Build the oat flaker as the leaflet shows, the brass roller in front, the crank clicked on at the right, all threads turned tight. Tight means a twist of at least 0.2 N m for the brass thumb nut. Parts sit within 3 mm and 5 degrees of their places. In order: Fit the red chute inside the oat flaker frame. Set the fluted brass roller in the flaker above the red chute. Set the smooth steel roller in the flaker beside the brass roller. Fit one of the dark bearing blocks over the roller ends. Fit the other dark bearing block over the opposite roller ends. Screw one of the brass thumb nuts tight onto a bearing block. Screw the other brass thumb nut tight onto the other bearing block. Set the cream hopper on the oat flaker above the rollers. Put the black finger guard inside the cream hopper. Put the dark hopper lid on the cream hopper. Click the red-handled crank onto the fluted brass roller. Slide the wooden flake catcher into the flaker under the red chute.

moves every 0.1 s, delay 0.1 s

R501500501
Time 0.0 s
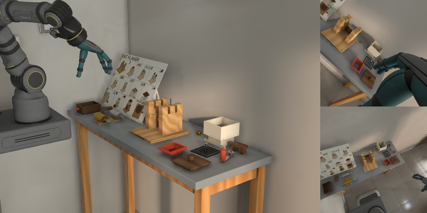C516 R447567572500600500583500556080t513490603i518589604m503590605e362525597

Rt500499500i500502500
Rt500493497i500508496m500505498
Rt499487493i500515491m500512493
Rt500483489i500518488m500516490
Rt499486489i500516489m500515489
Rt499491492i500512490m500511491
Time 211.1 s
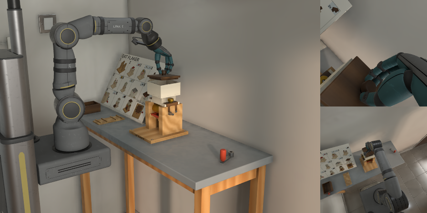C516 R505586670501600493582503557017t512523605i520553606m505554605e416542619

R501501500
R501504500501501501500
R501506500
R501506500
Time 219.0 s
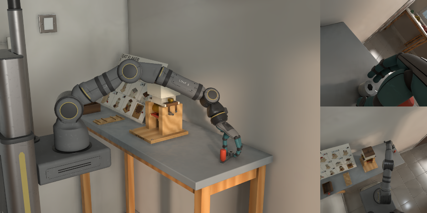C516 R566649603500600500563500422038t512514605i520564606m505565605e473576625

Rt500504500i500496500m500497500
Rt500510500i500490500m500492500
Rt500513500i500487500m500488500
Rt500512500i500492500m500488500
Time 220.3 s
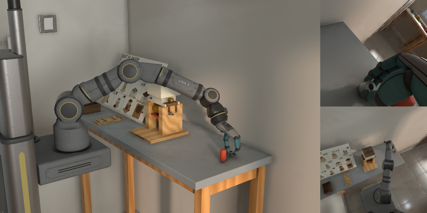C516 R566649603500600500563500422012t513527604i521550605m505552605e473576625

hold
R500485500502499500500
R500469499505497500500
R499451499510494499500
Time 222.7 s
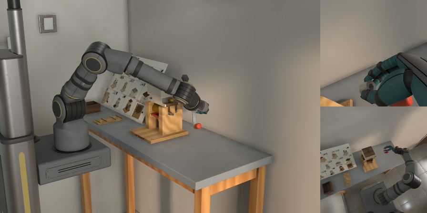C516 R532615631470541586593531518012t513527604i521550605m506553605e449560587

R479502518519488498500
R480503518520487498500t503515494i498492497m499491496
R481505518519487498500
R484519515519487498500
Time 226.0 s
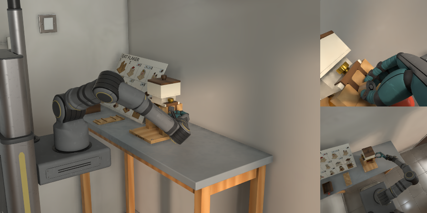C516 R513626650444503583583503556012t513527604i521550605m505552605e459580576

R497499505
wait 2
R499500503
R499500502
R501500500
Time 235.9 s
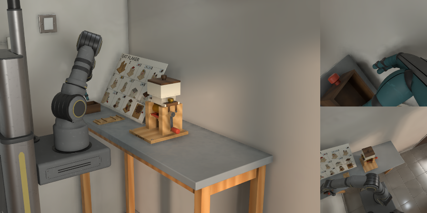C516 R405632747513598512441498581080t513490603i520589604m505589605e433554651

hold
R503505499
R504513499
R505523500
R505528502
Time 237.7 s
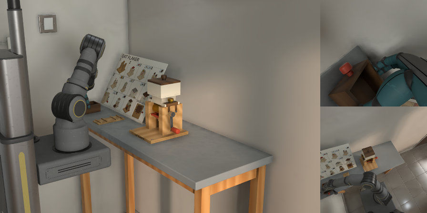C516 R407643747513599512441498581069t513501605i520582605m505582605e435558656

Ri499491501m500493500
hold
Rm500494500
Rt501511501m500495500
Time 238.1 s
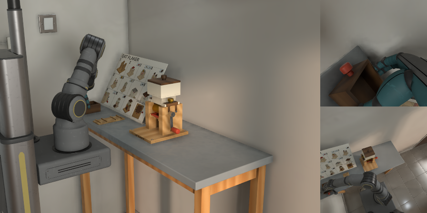C516 R407643747513598512441498581068t512500605i520580605m505581605e435558656

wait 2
R504492494
R509485486
R517481473
R524482463
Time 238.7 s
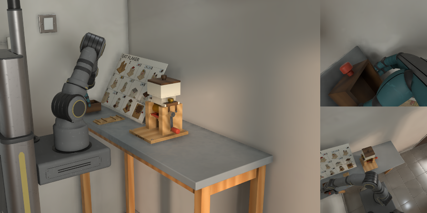C516 R410639743512598512441497581067t513500605i520580605m505581605e436555651

R529485456
R530488453
R531490452
R531490452
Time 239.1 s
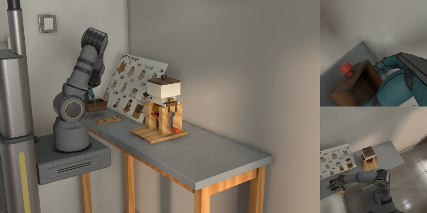C516 R420634727513598513442497581067t513500605i520580605m505581605e441549634

R531490452
R531490451
R531490451499501500500
R531490451
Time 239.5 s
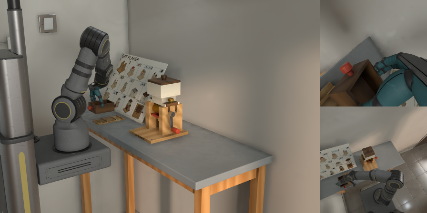C516 R431631709513598512442497581067t513500605i520580605m505581605e443548614

R531490452
R531489452
R532489452
R532490452
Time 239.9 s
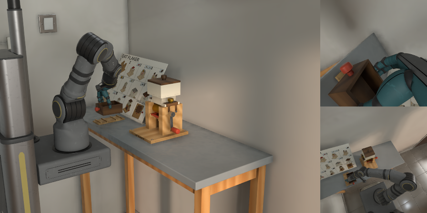C516 R442627691513598512442498582067t513500605i520580605m505581605e443553594

R532490452
R533492451
R537498450
R540505451499501501500e487519471
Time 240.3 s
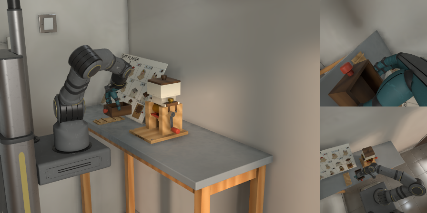C516 R454625673513598512442497582067t513500605i520580605m505581605e439562577

R542513456
R541519461
R540523465
R537523468
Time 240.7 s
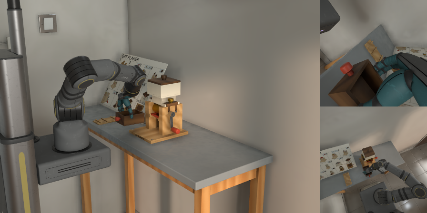C516 R469631658512599512443497582067t513500605i520580605m505581605e438568570

R530518475499501499500
R521512483
R511506491
hold
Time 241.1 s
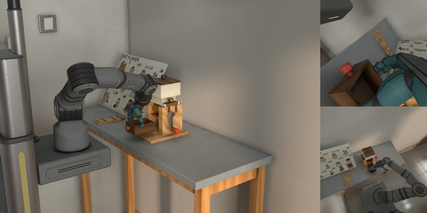C516 R478636651512599511443498582067t513500605i520580605m505581605e440571569

R502500499t500512500i500493501
hold
hold
hold
hold
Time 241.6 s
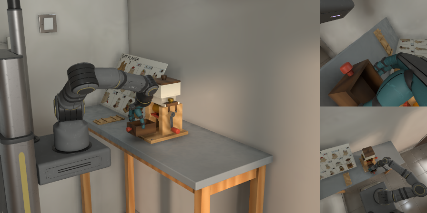C516 R478637651513599511444498583067t513500604i520580605m505581605e440571569

R500500501
hold
R500500501
R500500501
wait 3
R501501502500502500500
R501503503501505500500
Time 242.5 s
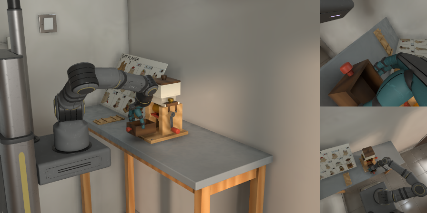C516 R478637651513599511444498583067t513500604i520580605m506581605e440571569

R501505505501508499500
R501506506501509498500
R502505506501507498500
R503503505
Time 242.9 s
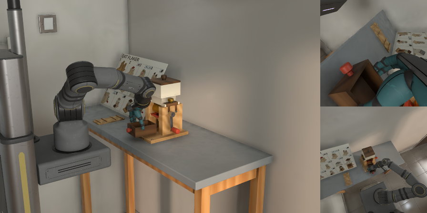C516 R478639653516598511453498588067t513500604i520580605m506581605e439569569

R504501504
R504500504
R502500504
R501500504
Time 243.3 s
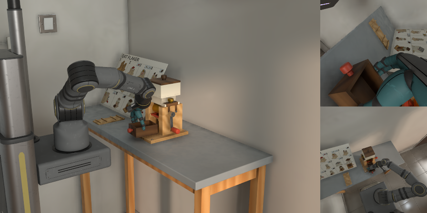C516 R479639654516598511453498588067t513500604i520580605m506581605e440569570

hold
R502499503500499500500
R504499502500498500500
R506500502500496500500
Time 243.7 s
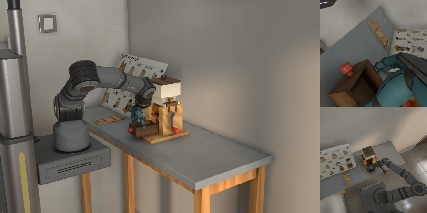C516 R480639655516598511452498588067t513500604i520580605m505580605e441569570

R506500502
R504500501500497500500
hold
hold
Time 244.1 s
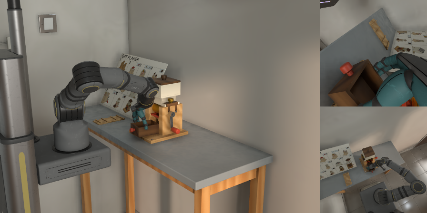C516 R481639656515598512449498586067t513500604i520580605m506580605e443570571

R501500501
hold
hold
R502499501500499500500
R504499501500498500500
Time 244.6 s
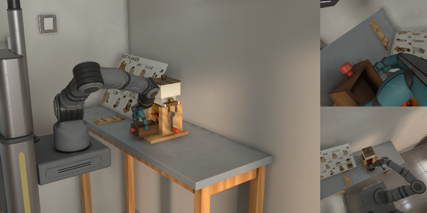C516 R482639656515598512449498586067t513500604i520580605m506580605e444570571

R507500502500496500500
R510501502500495500500
R511501503500495500500
R510501503
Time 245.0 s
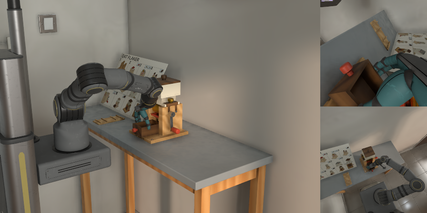C516 R485639657515598513444498583067t513500604i520580605m506581605e448572572

R506501503
R503500502
hold
hold
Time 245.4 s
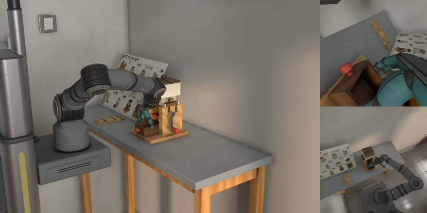C516 R486640657515598513444498583068t513500604i520580605m506581605e449572573

hold
Rt500506500i500497500m500498500
Rt501500500i500499500m500499500
Rt500499500i500501500m500501500
Rt500499500i500502500m500502500
Rt500498500i500503500m500503500
Rt500498500i500503500m500503500
Rt500494500i500504500m500504500
hold
Rt500497500
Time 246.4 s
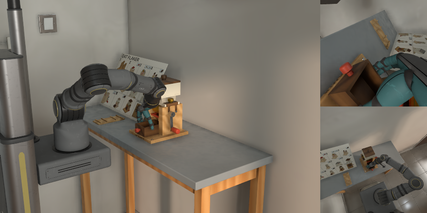C516 R486640657515598513444498583080t513492604i521587605m506586606e449572573

hold
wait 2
R495500496
R489501492
R478502485
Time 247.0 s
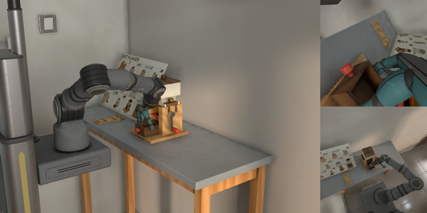C516 R484640656515598513444498583080t513492604i520587605m506586605e447572572

R470504479
R466504476
R468504477
R480504480
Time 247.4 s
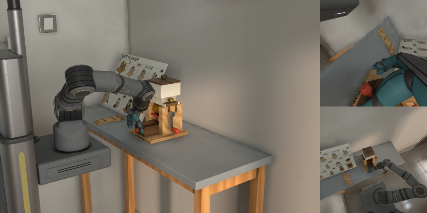C516 R473641648515598513444498583080t513492604i520587605m506586605e434572565

R493503481
R506503479
R514504477
R516504481
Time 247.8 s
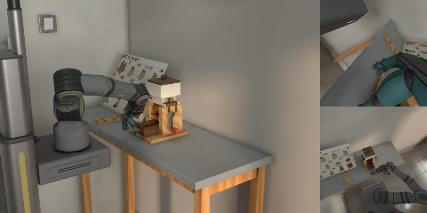C516 R473642640515598513444498583080t513492604i520587605m506586605e429574562

R513503486
R507501493
R503500497
hold
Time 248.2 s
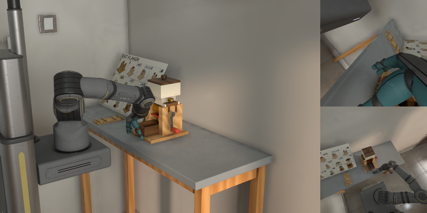C516 R476643636515598513444497583080t513492604i520587605m506586605e429576562

hold
hold
R503500502
R507500505
R512500509
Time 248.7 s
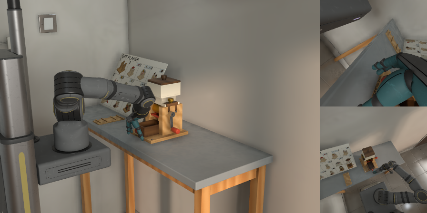C516 R477643637515598513444498583080t513492604i520587605m506586605e431575562

R516500511
R519500513
R521499514
R521499515
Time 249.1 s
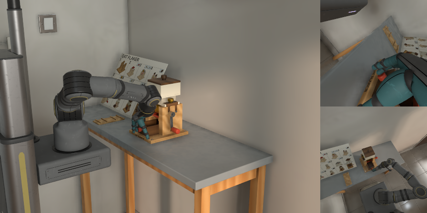C516 R483643641514598513444498583080t513492604i520587605m506586605e439576565

R521499515
R520500514
R519500513
R516500511
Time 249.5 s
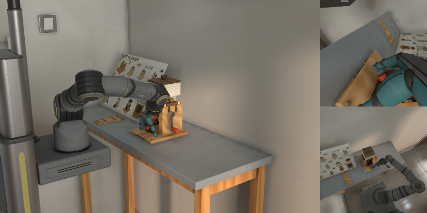C516 R491643646514598513444498583080t513492604i520587605m506587605e447576569

R513500509
R509500506
R506500504
hold
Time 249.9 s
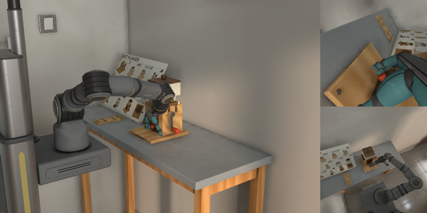C516 R494643649514598513444498583080t513492604i520587605m506587605e451577571

hold
hold
R497497498t500498499i500503499m499503500
R494493496m499504499
R490482493
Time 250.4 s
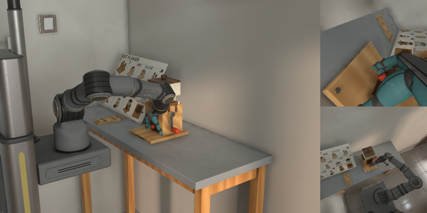C516 R494643649515598513444498583080t513491604i520588605m505588605e449576570

R490471492m500501500
R495459489t500499500
R502451485
R511449476
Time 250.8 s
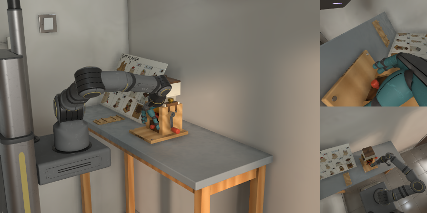C516 R491631645515598513444498583080t512489603i520589604m505590605e442572569

R516451468
R516463469
R512476477
R507489487
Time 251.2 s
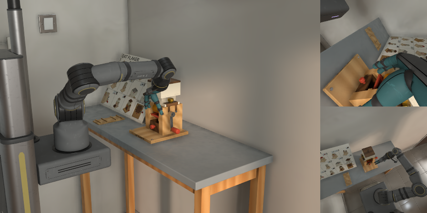C516 R496615635515598513444498583080t512489603i520589604m505590605e440571568

hold
hold
hold
hold
